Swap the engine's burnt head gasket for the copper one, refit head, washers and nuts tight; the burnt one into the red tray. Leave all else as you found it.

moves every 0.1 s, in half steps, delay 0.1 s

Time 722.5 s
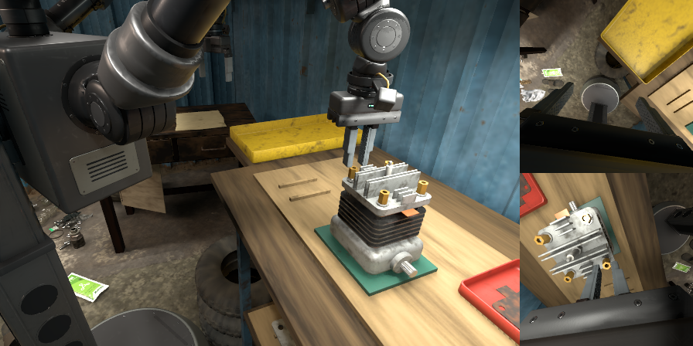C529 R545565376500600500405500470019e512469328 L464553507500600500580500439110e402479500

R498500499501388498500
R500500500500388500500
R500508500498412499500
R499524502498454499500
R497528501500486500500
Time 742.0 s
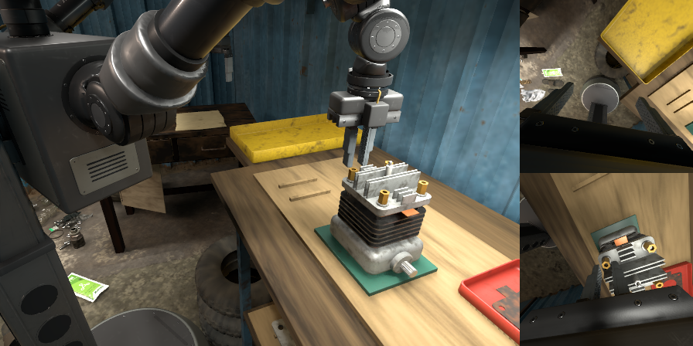C529 R545565376500600501595500532019e516476324 L464553507500600500580500439110e402479500

R500500500500386500500
R500500500500386500500
R500500500501388498500
R500500500501388498500
R500498500500386500500
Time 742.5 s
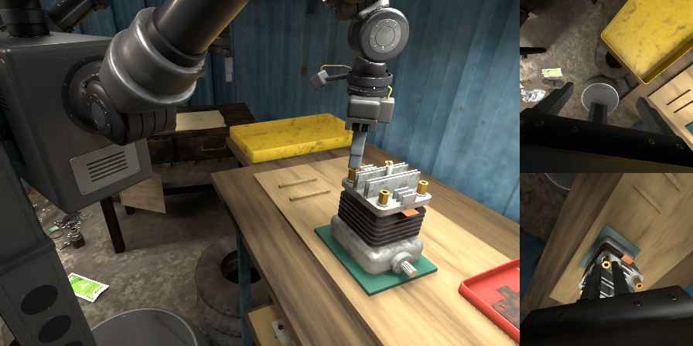C529 R545565376500600500525500597019e515474325 L464553507500600500580500439110e402479500

R500500500500386500500
R499500502500386500500
R500500500500386500500e492486509
R498498499500388500500
R498498499501388498500
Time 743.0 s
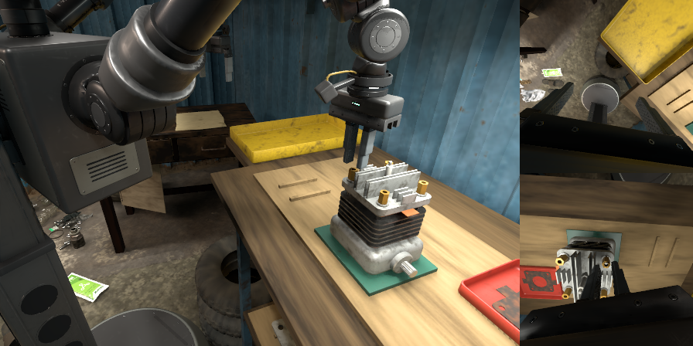C529 R545565376500600500430500572019e514471326 L464553507500600500580500439110e402479500

R499498502501386498500
R500500500500388500500
R500500500500388500500
R500500500500388500500
R500500500500386500500e501500498
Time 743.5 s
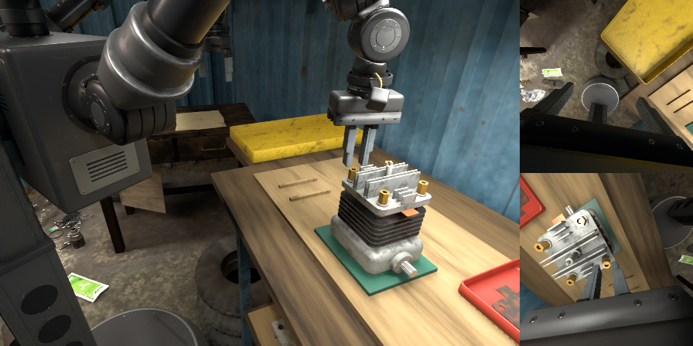C529 R545565376500600500402500481019e512469328 L464553507500600500580500439110e402479500

R498500499498386499500e507508493
R500500500501388498500
R500504500500394500500
R500518500500432500500
R499532502
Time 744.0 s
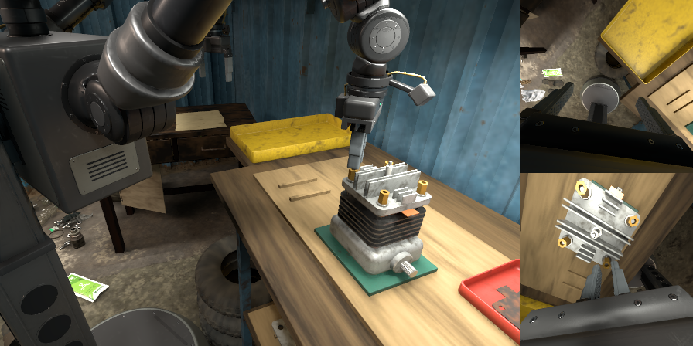C529 R545565376500600501463501407019e513470327 L464553507500600500580500439110e402479501

R500530500500496500481
hold
hold
hold
hold
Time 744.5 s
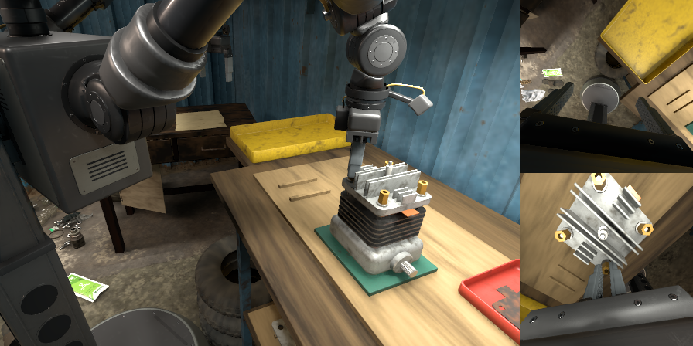C529 R545570376500600500474500403013e515472328 L464553507500600500579500439110e402479501

hold
R500500500500544500500
R500500500500588500500
R500500500500608500500
R500500500500610500500
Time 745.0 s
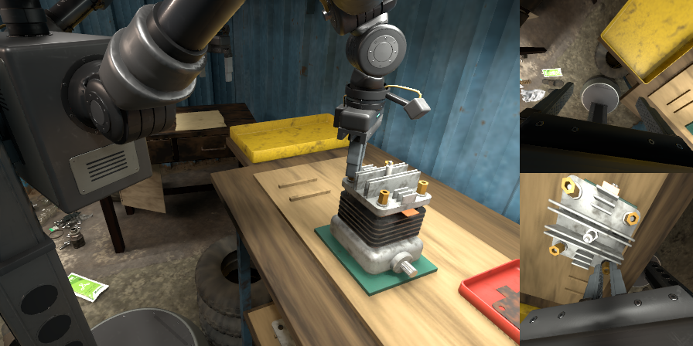C529 R545570376500600500439500421013e515473327 L464553507500600500580500439110e402479501

R499500502500608500500
R499500502500610500500
R499500502500610500500
R500500500500610500500
R500500500500610500500
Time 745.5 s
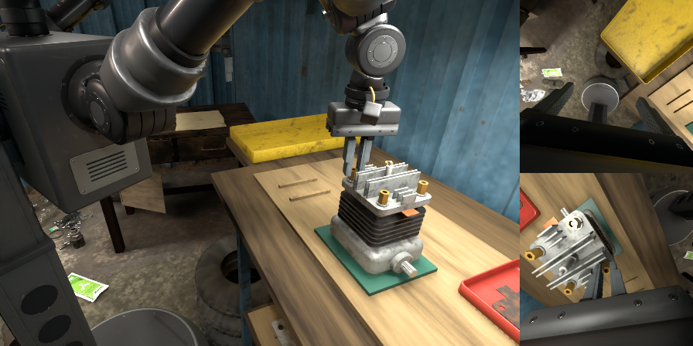C529 R545570376500600500400500506013e517475326 L464553507500600500579500439110e402479501

R500500500500610500500
R500500500502608501500
R500500500502610501500
R502500501500612500500
R502500501500610500500
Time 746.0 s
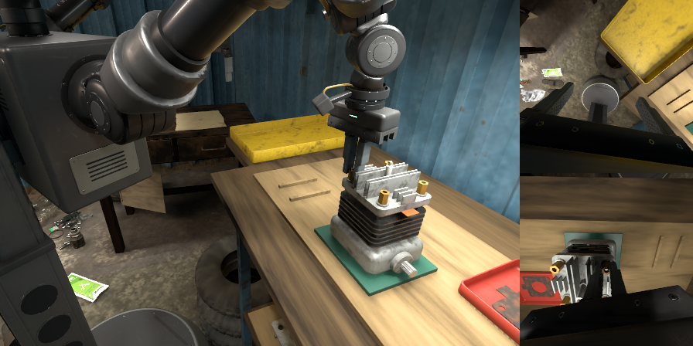C529 R545570376500600500450500587013e518477324 L464553507500600500580500439110e402479501

R502500501500608500500
R502500501500610500500e501502498
R500500500500608500500
R500500500500610500500
R500500500500610500500
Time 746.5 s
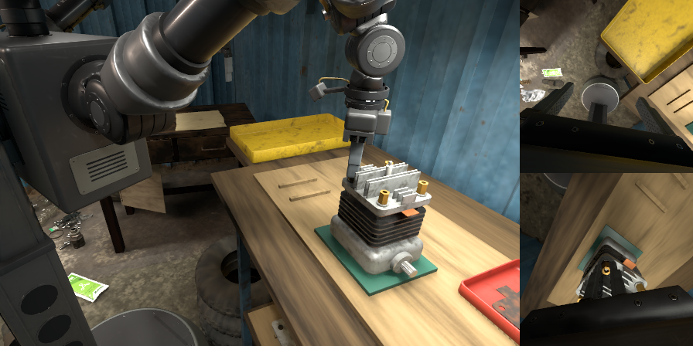C529 R545570376500600500543500590013e519479324 L464553507500600500580500439110e402479501

R500500500500610500500
R500500500500610500500
R500500500502612501500
R500500500502612501500
R500500500500612500500
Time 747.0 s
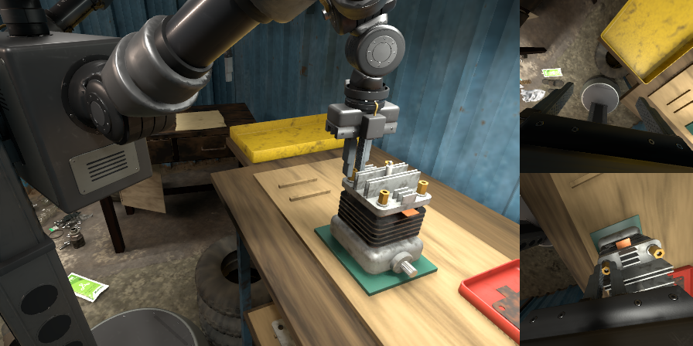C529 R545570376500600500599500515013e520481323 L464553507500600500580500439110e402479501

R500500500500612500500
R500500500500604500500
R500500500500568500500
hold
hold
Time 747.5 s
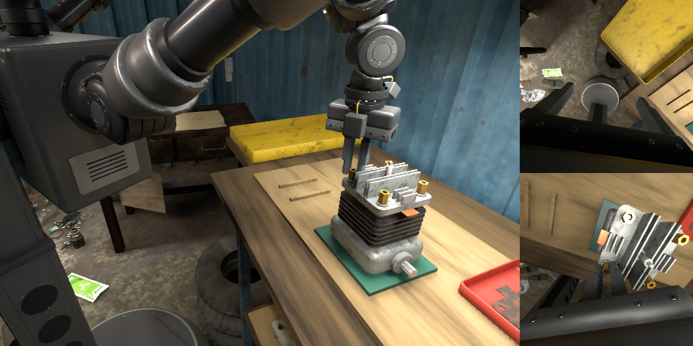C529 R545570376500600500581500441015e521483322 L464553507500600500580500439110e402479501

R500500500500502500500
hold
R500500500500502500510
R500500500500502500505
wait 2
R501488498
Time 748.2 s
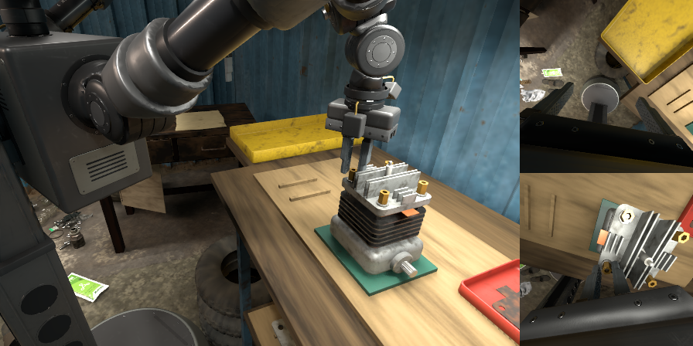C529 R545570376500600500580500440020e521483322 L464553507500600500580500439110e402479501

R500466500
R496460491e473470494
R490474475e465470485
R483490449500500500503e460484465
R477498428e457500442
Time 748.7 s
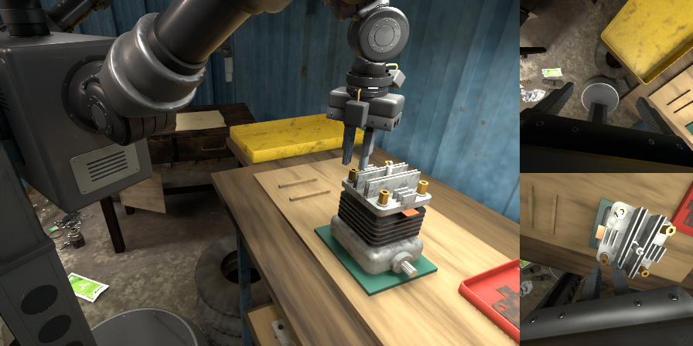C529 R544564373500600500580500440020e516478321 L464553507500600500580500439110e402479500

R469500414500500500513e449510427
R464494411e437508427
R455484414499500502528
R444474424
R436466433497500501540
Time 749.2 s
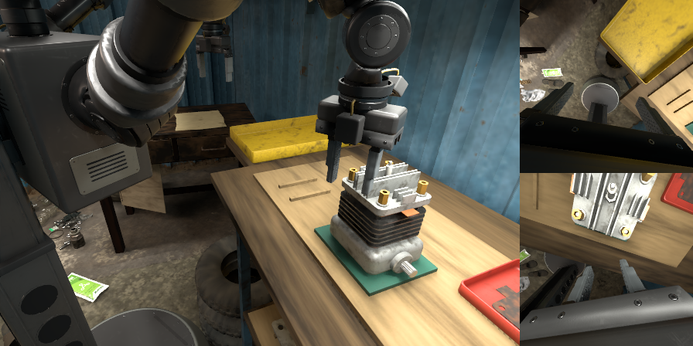C529 R535563352500600501580501440054e501479303 L464553507500600500580500439110e402479501

R434462439498500499534
R442464449500500500535
R455472462
R473482478
R488492492
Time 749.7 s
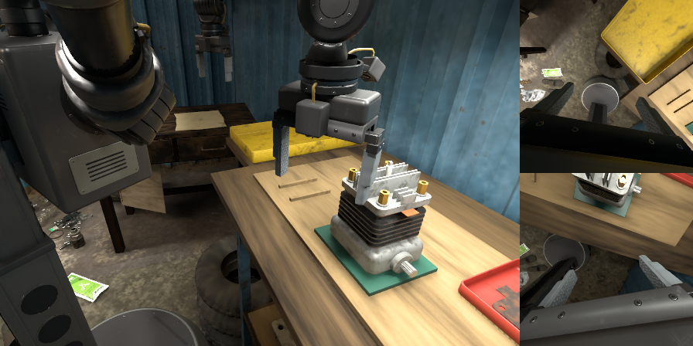C529 R521554339501600501580500440110e479477293 L464553507500600500580500439110e402479501

hold
hold
hold
hold
hold
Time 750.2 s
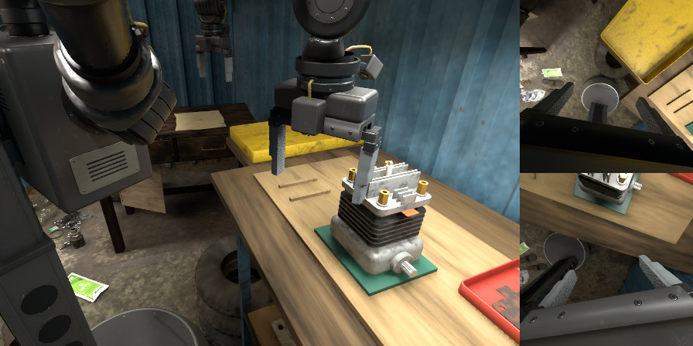C529 R520554339500600501580500440110e477476293 L464553507500600500580500439110e402479501

R500500500
hold
hold
hold
hold
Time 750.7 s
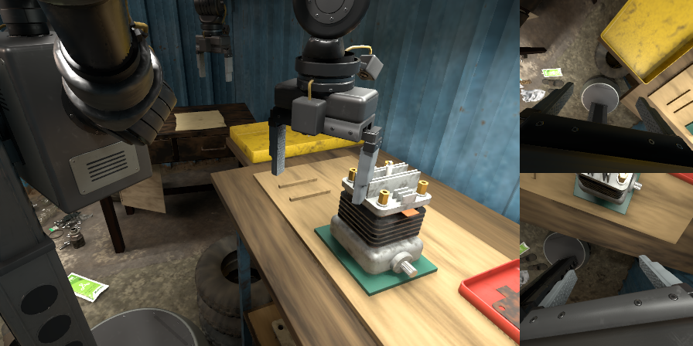C529 R520554339500600501580500440110e477476293 L464553507500600500580500439110e402479501

hold
hold
hold
hold
hold
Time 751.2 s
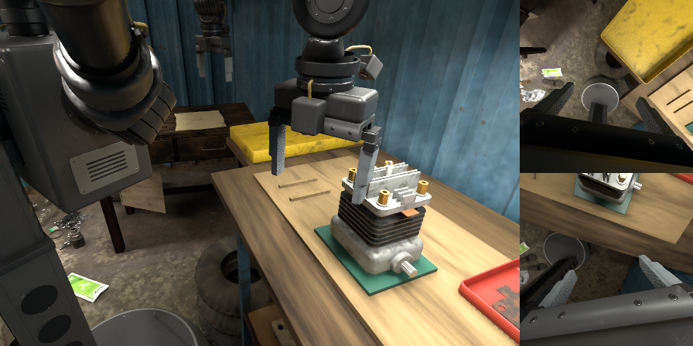C529 R520554339500600501580500440110e477476293 L464553507500600500580500439110e402479501

done
